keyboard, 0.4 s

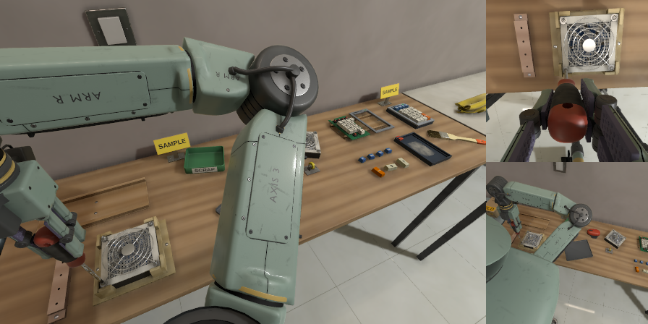R -287 336 164, 0 100 0, 94 0 34, 31. Base. Head -20 44. Camera 539, 0 69 72, 100 0 0

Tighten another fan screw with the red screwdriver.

> d3 s3 e48 x9
